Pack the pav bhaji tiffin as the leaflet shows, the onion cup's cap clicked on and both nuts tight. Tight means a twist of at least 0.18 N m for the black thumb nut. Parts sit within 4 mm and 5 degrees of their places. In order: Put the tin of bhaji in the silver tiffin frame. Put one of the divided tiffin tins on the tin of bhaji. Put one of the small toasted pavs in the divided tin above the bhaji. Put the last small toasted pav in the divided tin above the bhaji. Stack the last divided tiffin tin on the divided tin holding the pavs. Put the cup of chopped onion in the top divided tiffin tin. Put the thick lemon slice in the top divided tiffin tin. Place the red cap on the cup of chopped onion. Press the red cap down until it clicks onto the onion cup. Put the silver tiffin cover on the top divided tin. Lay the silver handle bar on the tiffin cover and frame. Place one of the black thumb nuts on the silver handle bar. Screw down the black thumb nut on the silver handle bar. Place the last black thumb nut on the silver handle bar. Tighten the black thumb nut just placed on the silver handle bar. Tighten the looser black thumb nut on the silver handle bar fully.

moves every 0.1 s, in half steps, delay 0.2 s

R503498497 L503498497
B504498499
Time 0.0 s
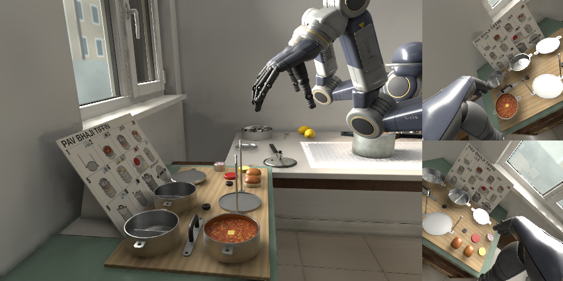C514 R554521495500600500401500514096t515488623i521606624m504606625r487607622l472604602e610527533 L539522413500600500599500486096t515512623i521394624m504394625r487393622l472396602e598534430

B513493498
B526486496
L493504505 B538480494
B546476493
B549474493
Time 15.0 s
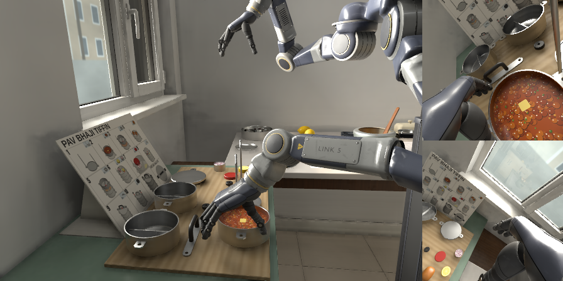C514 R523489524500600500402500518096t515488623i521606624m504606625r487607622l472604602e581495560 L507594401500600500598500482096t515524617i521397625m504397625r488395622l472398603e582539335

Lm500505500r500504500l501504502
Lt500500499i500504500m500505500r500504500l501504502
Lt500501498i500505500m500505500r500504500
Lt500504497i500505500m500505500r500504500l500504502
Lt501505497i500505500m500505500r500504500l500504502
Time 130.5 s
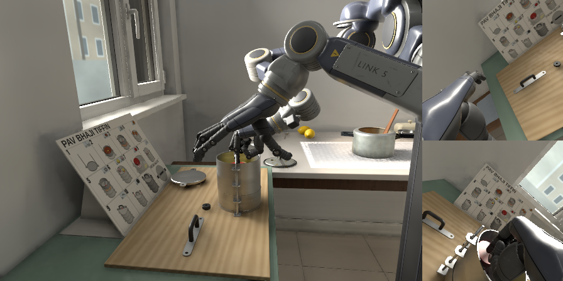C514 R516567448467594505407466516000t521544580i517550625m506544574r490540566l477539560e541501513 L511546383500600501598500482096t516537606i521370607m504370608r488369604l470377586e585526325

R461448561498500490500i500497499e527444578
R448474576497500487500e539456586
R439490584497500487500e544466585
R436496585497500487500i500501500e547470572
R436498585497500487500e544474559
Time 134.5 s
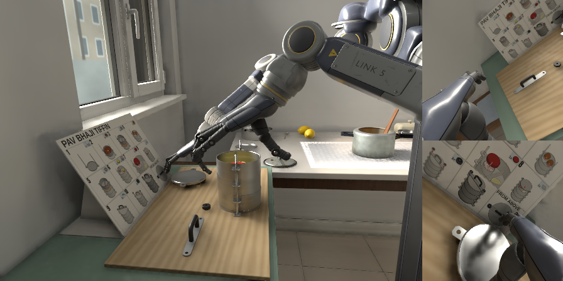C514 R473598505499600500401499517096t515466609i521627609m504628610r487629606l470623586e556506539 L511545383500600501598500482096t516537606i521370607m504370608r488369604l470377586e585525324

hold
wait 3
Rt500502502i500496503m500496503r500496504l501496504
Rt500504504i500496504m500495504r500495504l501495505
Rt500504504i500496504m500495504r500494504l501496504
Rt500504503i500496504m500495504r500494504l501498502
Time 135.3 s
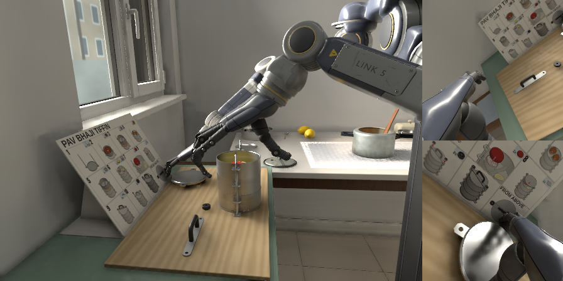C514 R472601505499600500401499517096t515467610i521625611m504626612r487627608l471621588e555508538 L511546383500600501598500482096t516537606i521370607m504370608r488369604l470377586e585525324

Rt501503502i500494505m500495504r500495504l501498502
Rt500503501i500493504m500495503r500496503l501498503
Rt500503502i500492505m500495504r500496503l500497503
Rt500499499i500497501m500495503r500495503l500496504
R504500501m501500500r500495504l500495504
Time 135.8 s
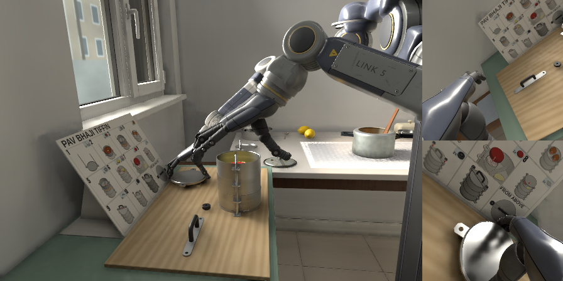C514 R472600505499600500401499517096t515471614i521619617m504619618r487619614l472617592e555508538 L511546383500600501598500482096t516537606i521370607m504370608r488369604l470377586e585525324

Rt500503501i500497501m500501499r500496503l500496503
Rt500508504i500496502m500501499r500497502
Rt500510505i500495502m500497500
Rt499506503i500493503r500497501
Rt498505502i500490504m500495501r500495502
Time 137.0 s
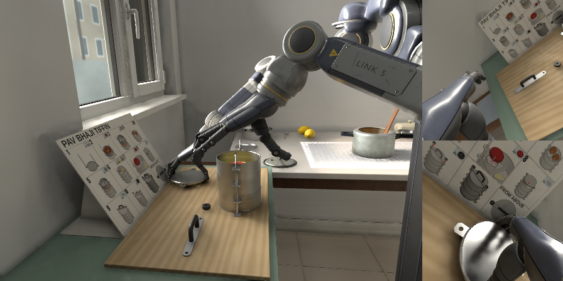C514 R473600505499600500401499517096t516476617i521618617m504618618r487613618l472610599e555508538 L511546383500600501598500482096t516537606i521370607m504370608r488369604l470377586e585525324

R500436500
R503412500t497507502i499487505m501493502r501495502e502442520
R504400498e505432519
R505398497e506434518
R510398490e507436513 Le493502499
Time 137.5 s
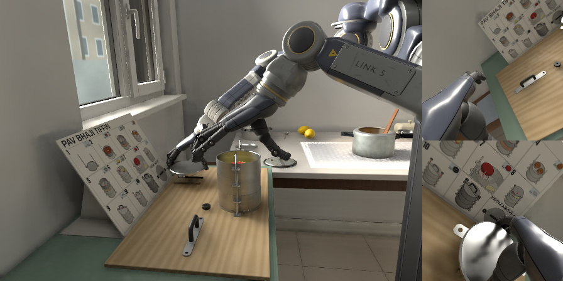C514 R472585505498600501401498517096t515476617i521618617m504618618r487614618l472610599e557496543 L511546383500600501598500482096t516537606i521370607m504370608r488369604l470377586e586525324

R520400482t496506502m501492502r501493502e510436510
R529406467
R545424451
R555442439e503462497
R562460430t497505501m500492502r501494502e493468487
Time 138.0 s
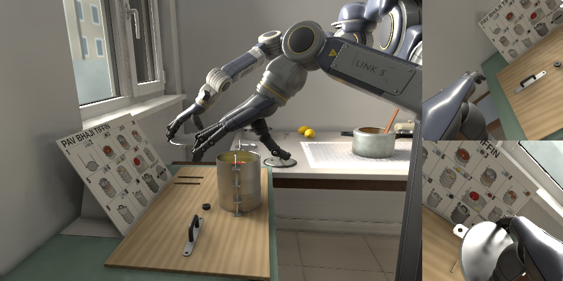C514 R477560499498600500401498517096t515476617i522617617m505617619r488613618l472610599e560480546 L511546383500600501598500482096t516537606i521370607m504370608r488369604l470377586e586525324

R568480423e484484479
R569492422e477494474
R570496420i498486505r501493502e474496471
R570498420e468502461
R570500423e466506459
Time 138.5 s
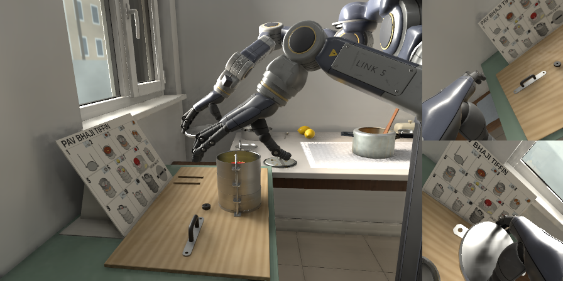C514 R495552480498600501402498517096t515476617i522617617m504617619r488613618l472610599e556475541 L511546383500600501598500482096t516537606i521370607m504370608r488369604l470377586e585525324

R570502423e462508448
R566504425e462510446
R560508433e464514443
R538518459
R517526485
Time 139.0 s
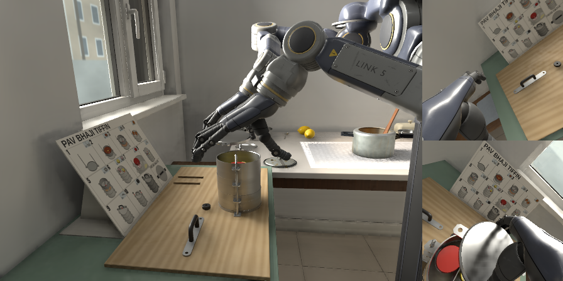C514 R513553459498600500401498517096t516476617i521617617m504617619r487613618l472610599e546477527 L511546383500600501598500482096t516537606i521370607m504370608r488369604l470377586e585525324

R506520499m501491503
hold
hold
hold
hold
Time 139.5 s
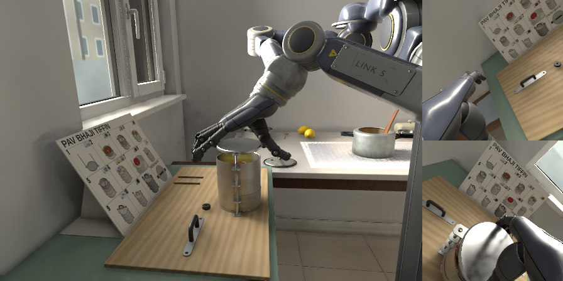C514 R516557455499600500401499517096t516476617i521617617m504617619r487613618l472610599e544481525 L511546383500600501598500482096t516537606i521370607m504370608r488369604l470377586e585525324

R497498503497498500500
R496498505493496499500
R498502506
R500506503497498500500
R502508501i498485505r502492503
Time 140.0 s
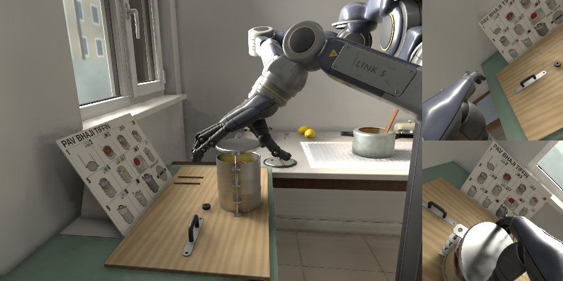C514 R515557455499600497401500515096t516476617i521617617m504617619r487613618l472610599e546481527 L511546383500600501598500482096t516537606i521370607m504370608r488369604l470377586e585525324

R502510501
R502510501
R503508500
hold
hold
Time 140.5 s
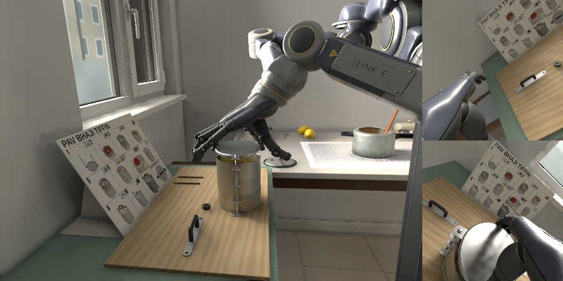C514 R515560455499600497401499515096t516476617i521617618m504617619r488613618l472610599e545483527 L511546383500600501598500482096t516537606i521370607m504370608r488369604l470377586e585525324

hold
R503498503497502500500
R505498504497504500500
R506500502496502499500e502496504
R504504501494500501500
R502504501493500502500
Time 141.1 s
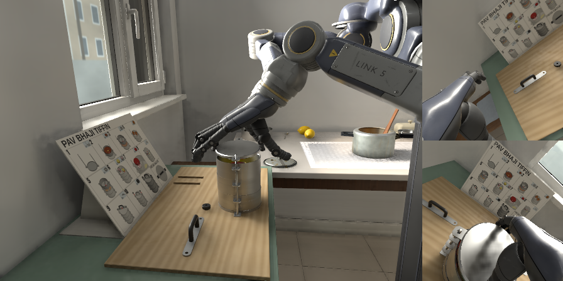C514 R515560455499600496401500516096t516476617i521617618m504617619r488613618l472610599e545483528 L511546383500600501598500482096t516537606i521370607m504370608r488369604l470377586e585525324

R502502501493500502500
R503502503
R503502503496500502500
hold
hold
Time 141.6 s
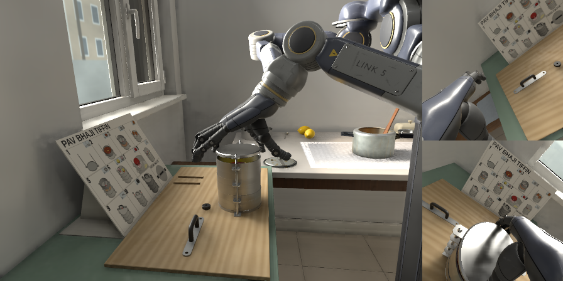C514 R516561455498600491401500516096t516476617i521617617m504617619r488613619l472610599e547484530 L511546383500600501598500482096t516537606i521370607m504370608r488369604l470377586e586525324

hold
R502506501501500498500
R502512501503500500500
R503516500503500500500
R503514500503500500500
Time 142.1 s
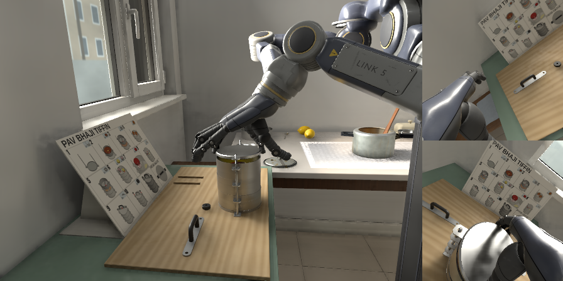C514 R515563455498600491401500516096t516476617i521617617m504617619r488613619l472610599e546485530 L511546383500600501598500482096t516537606i521370607m504370608r488369604l470377586e586525324

R502508501503500500500
hold
hold
Lt500499501i500501501
Lt500495505i501506506m500503503r500509505l499499499
Lt501488511i502513511m501511509r499542511l501519515
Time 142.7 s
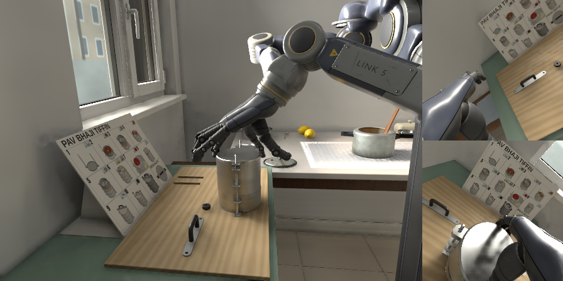C514 R515565455498600493401499516096t516476617i521617617m504617619r488613619l472610599e546487528 L511546383500600501598500482096t516536606i521371607m504370608r488369604l470377586e586525324

Lt499481514i503518514m502515512r501580489l505560516
Rt495506501i499485505m502492502 Lt499482511i502517511m502516511r502575465l509580488
Lt502487506i501512506m501514508r503543457l507560459
Lt502494503m500509505l504524460
Lt500498501i500502501l500503481
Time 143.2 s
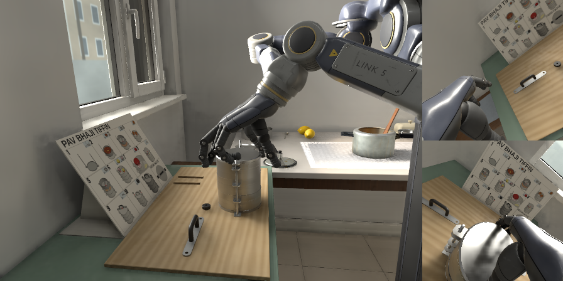C514 R515565455498600493401499516096t516477617i521617617m505617619r488613619l472610599e546487528 L511546383500600501598500482096t515514622i524392623m506389623r489458579l478458580e586525324

Lm500502501r500501494l501500494
hold
Lr500500498
Rt498503502i499492503m501496501r501496501 L502490501499504502500t499495501i500505501m500505500r500500499
Rt499500500i500500501m500500501r500500501 L500476503499508502500
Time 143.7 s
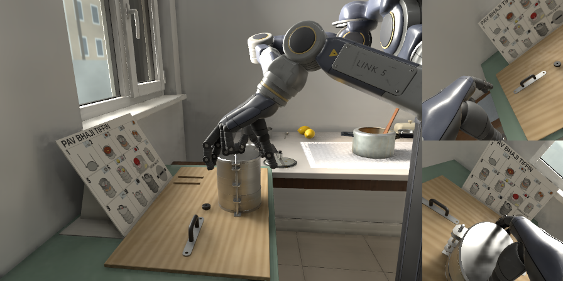C514 R515565455498600493401499516096t516477617i521617617m505617619r488613619l472610599e546487528 L511546383500600501598500482096t516513623i524394624m506393625r490460567l479461559e586525324

Rt502499499i500502499m500502499r500502499l500502499 L495466509500516500500t500496501i500506501m500505500r500500499
Rt502498499i500503498m500503498r500503498l500503498 L488462518500528500500t500496501i500502500m500501500
R502492501t500497498i500503497m500503497r500503498l500504497 L479466526500534500500t500488502i500505501m500505500r500500498l500499499
R502478501t499493495i500507494m500507494r500510492l499510491 L471480536500536500500t500496501i500501500m500502500r500500499l500499500
R505454507t496493493i500507494m500508493r500513489e508468509 L467492540500536500500t500491501i500505501m500506500r500499498l500499499
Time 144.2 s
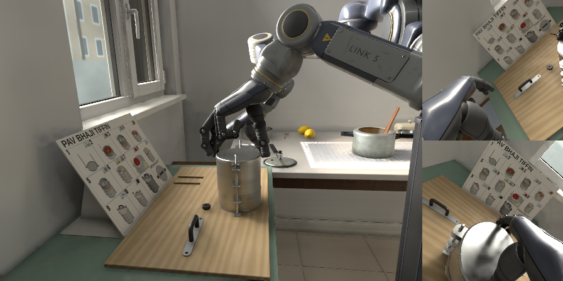C514 R515565455499600493401500516096t518473616i522621615m505621617r488616617l472613596e546486528 L508538386500600500593500464088t515504625i524401626m506400625r490460566l479461559e579520322

R507428516t498495495r500510491e516448515 L467496540500536500500t500505499i500499500m501500500r500500501l500500501
R513418534t499498497l499504495e532442537 L466496542502536501500m500499500r500500501
R522428559503500500500m499500499r500501499e549446558 L466498542500536503500i500497499m500498500
R530452581i499500500e567458570 L467502543499536502500
R532474593503500500500l499503497e580468576 L469504542500536500500
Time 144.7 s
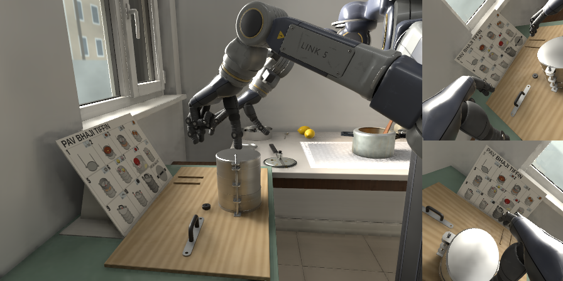C514 R518548463498600494401499517096t515466609i522628609m504628610r488629606l471621589e553474537 L498537397500600500575500434087t515504625i524402626m506402625r490460566l479461560e564516326

R534490597504500498500e591484579 L468508539500536500500
R534496597e602520583 L471514536502534501500
R534498597503500500500e615548581 L473522533502534501500
R534500597503500500500e625532565 L476530529500536500500
R533500599504500498500 L480538525499536502500
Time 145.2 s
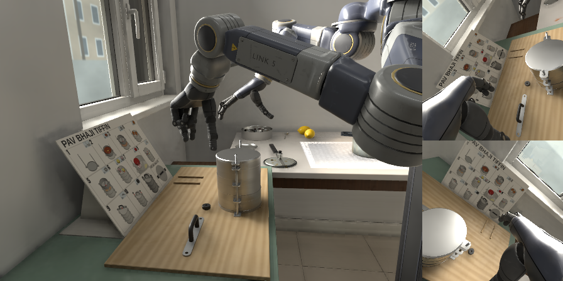C514 R526544489499600497401500517096t515466608i521628609m504628610r488629606l470623586e579474559 L489540407500600501549501413088t515505625i524401625m506402625r490460566l479461560e552516333

R531500595504500498500 L484546520500536503500
R527498578e605484513 L487560516502536501500
R521500553503500500500e570484503 L491574511500536500500
R512500530 L495588506500536500500
L496598502500536500500e490528531
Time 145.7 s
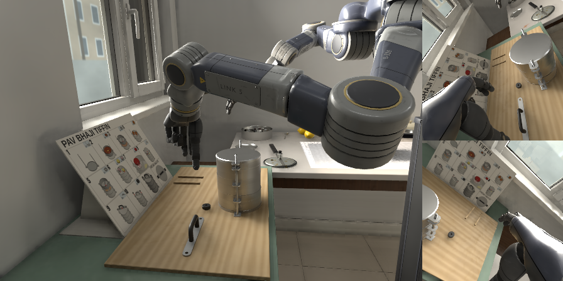C514 R533544511500600500401500516096t515466608i521628609m504628610r488629606l470623586e609473566 L484555413500600500517500401088t515505625i524401625m506402625r490460566l479461560e545520341

L500600500499534502500e490524531
L503598500499534502500e489524535
L503582500500528503500e489520532
L503556500502520501500
L501530498500512500500
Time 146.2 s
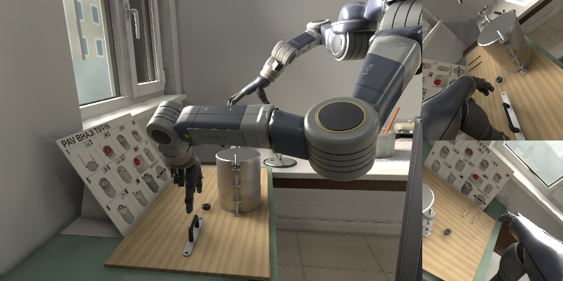C514 R533544513500600500401500516096t515466608i521628609m504628610r488629606l470623586e611472566 L484581413500600500486500401088t515505625i524401625m506402625r490460566l479461560e543527349

L501510498
hold
hold
R503498500
hold
L500496500
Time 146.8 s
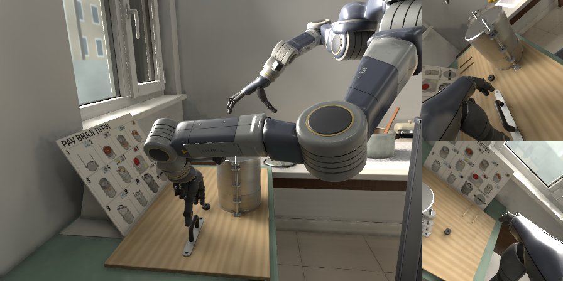C514 R534544513500600500401500516096t515466608i521628609m504628610r488629606l470623586e611472566 L484585413500600500480500402088t515505625i524401625m506402625r490460566l479461560e542528351

hold
hold
hold
L501516498
L501532498
